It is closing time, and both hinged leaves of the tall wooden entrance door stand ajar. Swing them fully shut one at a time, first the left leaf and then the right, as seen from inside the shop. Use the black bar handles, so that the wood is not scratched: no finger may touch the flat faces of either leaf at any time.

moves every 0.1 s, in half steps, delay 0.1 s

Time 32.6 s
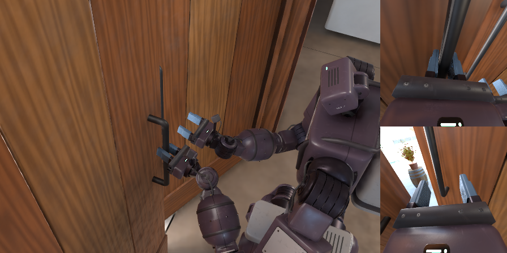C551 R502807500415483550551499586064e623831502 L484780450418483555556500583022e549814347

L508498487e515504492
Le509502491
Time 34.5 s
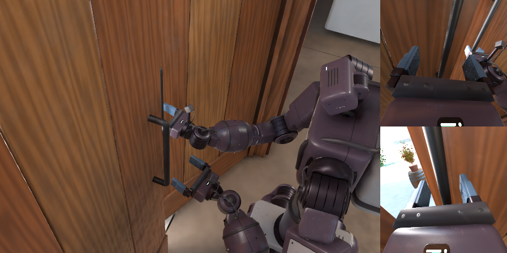C551 R477802508415482550551500586064e600823506 L502790432419483556556500583094e579816332

R491498505 L515524480
L507512491
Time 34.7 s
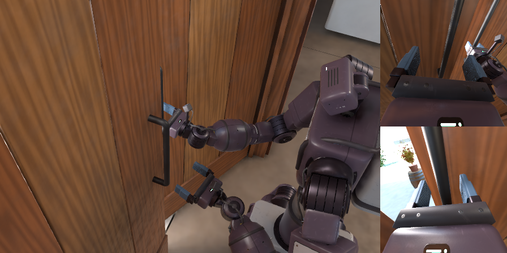C551 R477802509415482550550500586064e599823506 L504793430419483555556500583094e584816331

hold
hold
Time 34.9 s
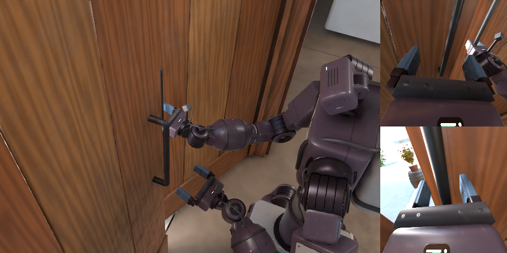C551 R476802509415482550550500586064e599823506 L504794430419483555556500583094e586816331

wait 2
R500500500500500500460
R500500500500500500460
R500500500500500500460
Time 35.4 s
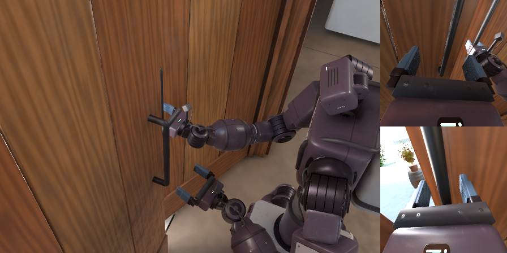C551 R476802509415482550550500586064e599823506 L504793430419483555556500583094e585816331

R500500500500500500460
R500500500500500500460
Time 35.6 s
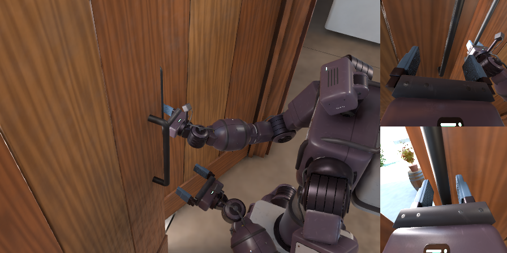C551 R476802509415482550550500586036e599823506 L504794430419483555556500583094e585816331

R500500500500500500471
hold
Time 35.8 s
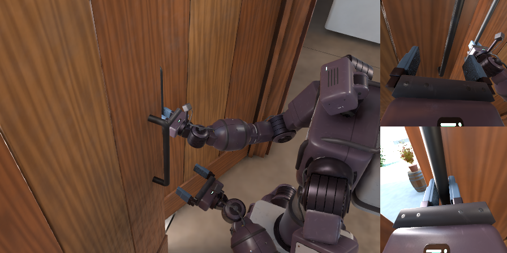C551 R477802509415482550551501586022e599823506 L505793430419483555556500583094e585816331

hold
R501500496
R505500491502498498500
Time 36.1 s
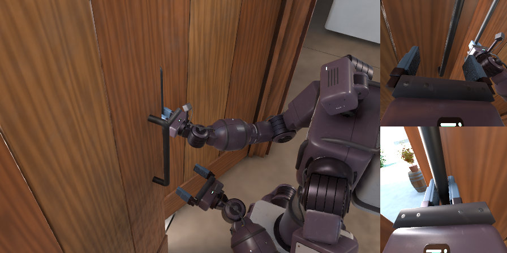C551 R477802509415482550551501586022e599823506 L504793430419483555556500583094e585816331

R516500484502496498500
R532500470502492500500
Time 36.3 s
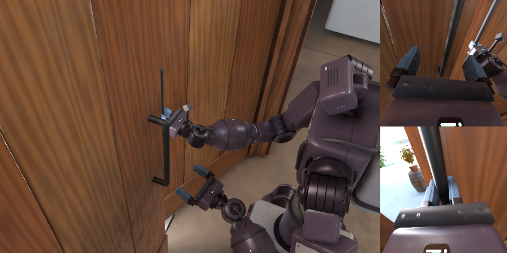C551 R478802509415483549550501587022e600823506 L504794430419483555556500583094e585816331

R548500458502490500500
R566500446502488500500
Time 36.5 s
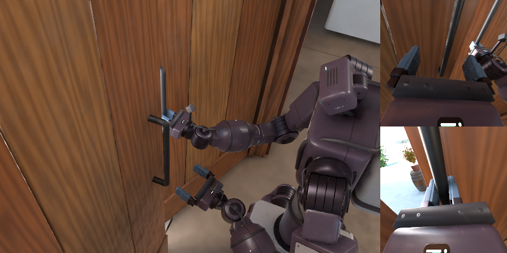C551 R482802505413482546547501588022e605825506 L504794430419483555556500583094e585816331

R576500439502486500500
R585500436502484500500
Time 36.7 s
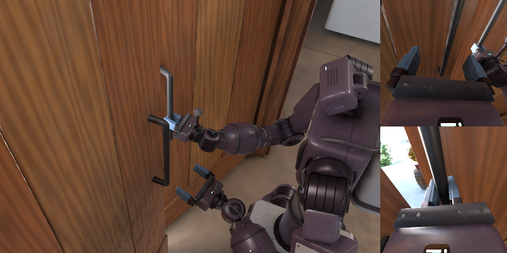C551 R490802499411483542542501591022e612828505 L504794430419483555556500583094e585816331

R589500439502484500500
R588500441502484500500
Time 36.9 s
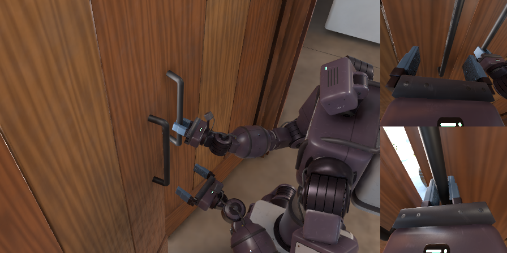C551 R499802492408483536536501593022e621830504 L504794430419483555556500583094e585816331

R590500445502484500500
R592500447502484500500
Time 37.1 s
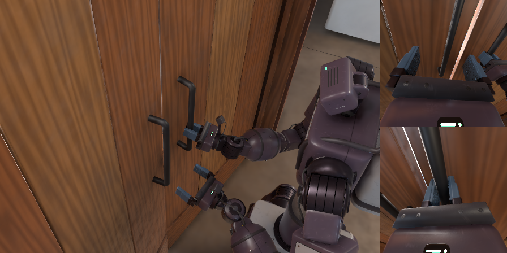C551 R508802487406483531531501595022e630831504 L504794430419483555556500583094e585816331

R591500449502484500500
R591500453502484500500
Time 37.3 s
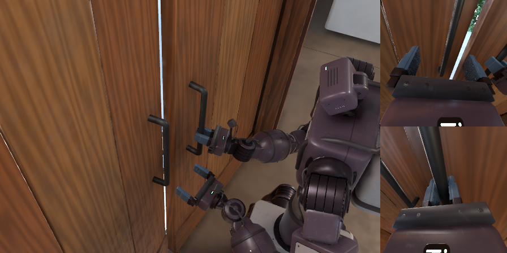C551 R518802481405483525525501597022e638832505 L504794430419483555556500583094e585816331

R590500457502484500500
R584500462502486500500
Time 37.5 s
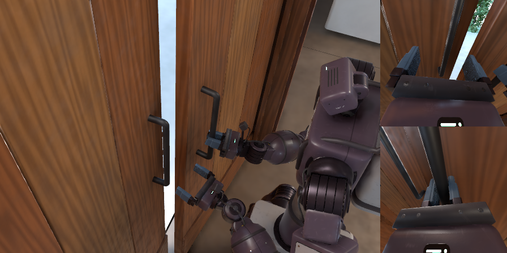C551 R528802477403483519519501598022e647831506 L504794430419483555556500583094e585816331

R575500467502488500500
R564500474502490500500
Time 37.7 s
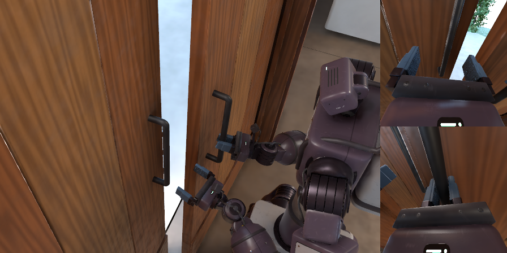C551 R536802474403482515515501599022e655830507 L505793430419483555556500583094e585816331

R553500479502490500500
R543500483502492500500
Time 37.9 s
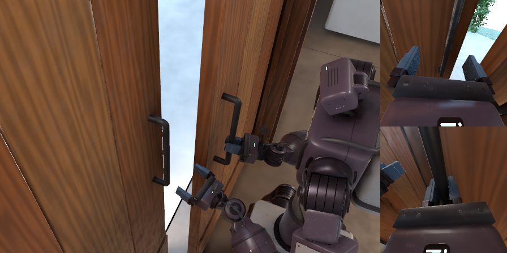C551 R542802472402482512512501599022e661829509 L504793430419483555556500583094e585816331

R532500486502494500500
R519500490502496500500
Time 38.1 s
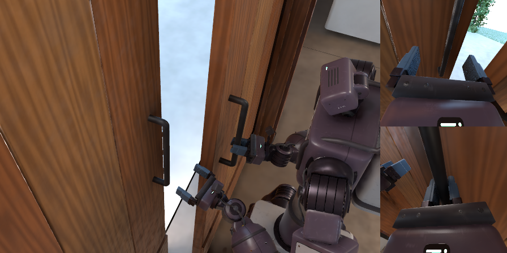C551 R547802470402482509509501600022e664828510 L505793430419483555556500583094e585816331

R511500491502496500500
hold
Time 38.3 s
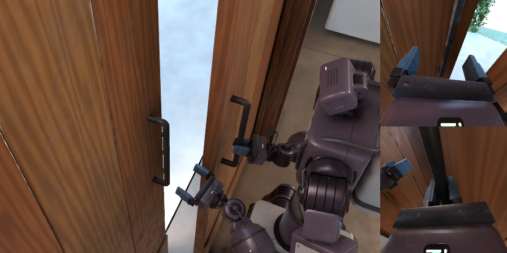C551 R547802470402482509509501600022e665828510 L504794430419483555556500583094e585816331

hold
hold
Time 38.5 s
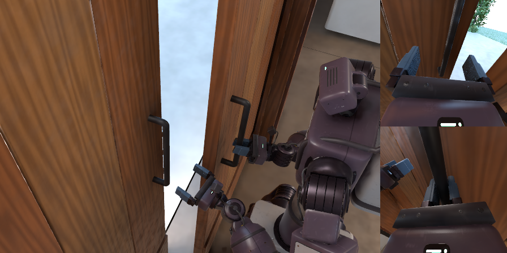C551 R547802470402482508508501600022e665828511 L504794430419483555556500583094e585816331

hold
R511500493502498500540
R511500493502498500540
R511500493502500500540
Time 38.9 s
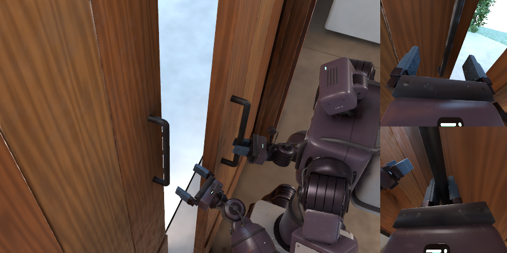C551 R547802470402482508508501600022e665828511 L504794430419483555556500583094e585816331

R511500493502500500540
R509500495500500500540
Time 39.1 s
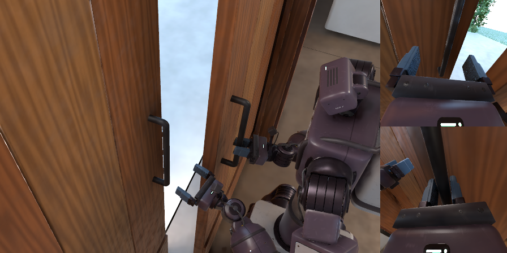C551 R548802469402482508508500600043e666828510 L505793430419483555556500583094e585816331

R500500500500500500533
hold
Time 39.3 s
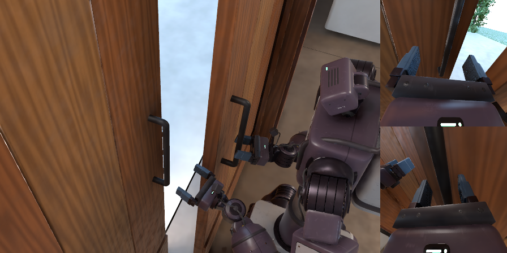C551 R548802469402482508508501600062e666828510 L504794430419483555556500583094e585816331

R500500500
hold
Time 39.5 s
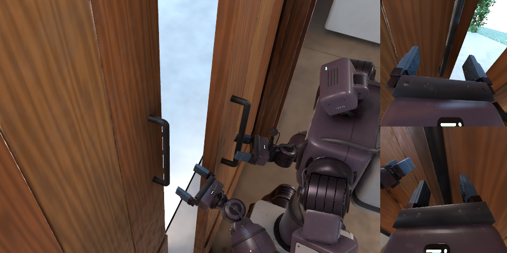C551 R548802469402482508508501600076e666828510 L505793430419483555556500583094e585816331

hold
R506502501
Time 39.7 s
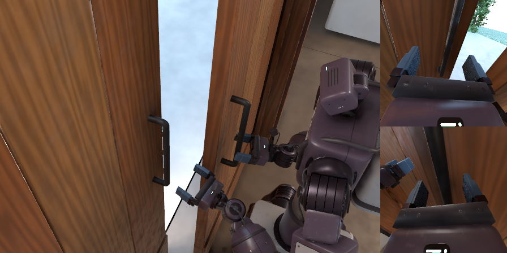C551 R548802469402482508508501600076e666828510 L504794430419483555556500583094e585816331

R518502498
R537506497
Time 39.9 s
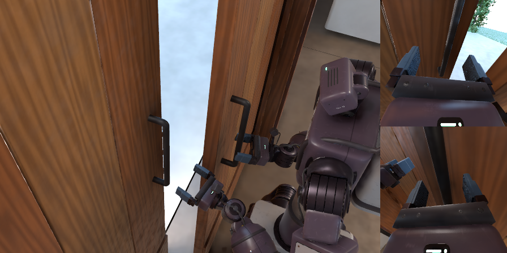C551 R550802469402482508508500600076e667827511 L504794430419483555556500583094e585816331

R557510495
R571514495
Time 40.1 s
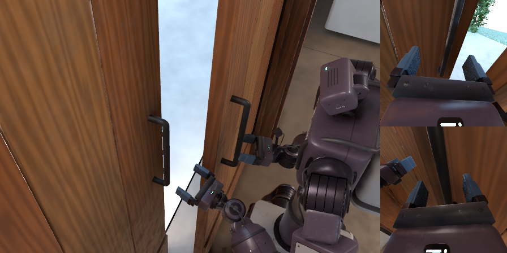C551 R555803469402482508508500600076e673825512 L504794430419483555556500583094e585816331

R575514496
R563510496
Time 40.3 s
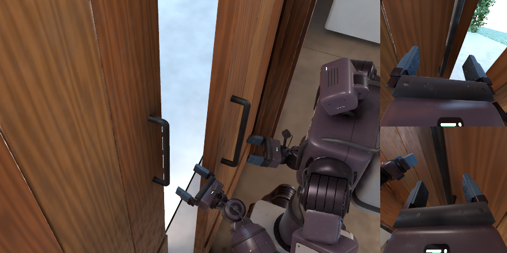C551 R564805468402482508508500600076e679822514 L504793430419483555556500583094e585816331

R543508497
R525504497
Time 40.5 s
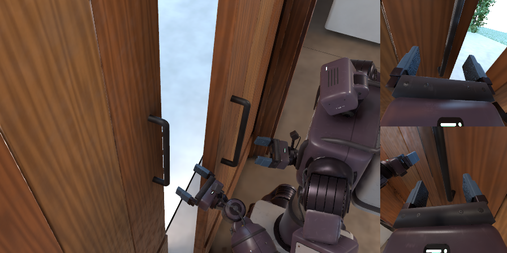C551 R569806468402482508508500600076e683820516 L504793430419483555556500583094e585816331

hold
hold
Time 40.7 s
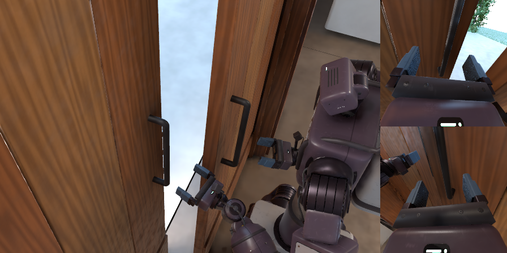C551 R570806467402482508508500600076e684819516 L504794430419483555556500583094e585816331

hold
hold
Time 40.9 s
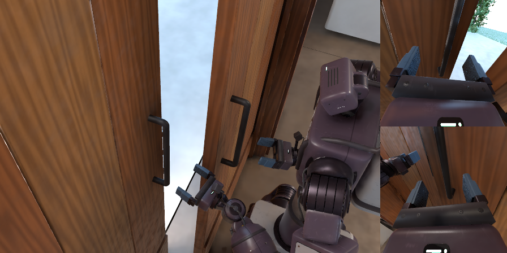C551 R570806467402482508508500600076e684819516 L504794430419483555556500583094e585816331

hold
hold
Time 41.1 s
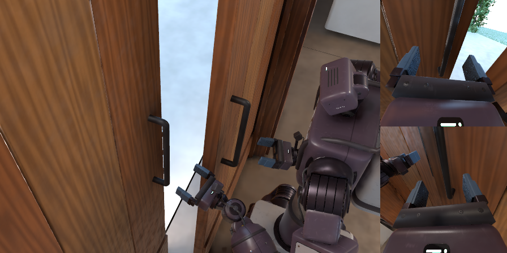C551 R570806468402482508508500600076e684819516 L504793430419483555556500583094e585816331

hold
hold
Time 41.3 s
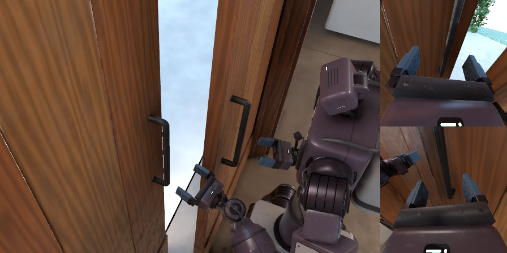C551 R570806468402482508508500600076e684819516 L504793430419483555556500583094e585816331

hold
hold
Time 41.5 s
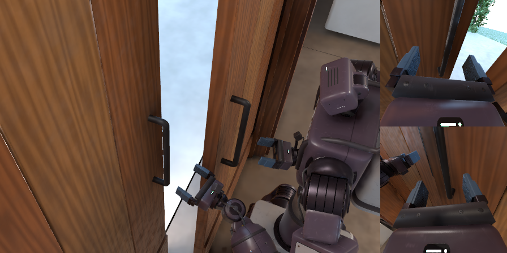C551 R570806468402482508508500600076e684819516 L504793430419483555556500583094e585816331

done
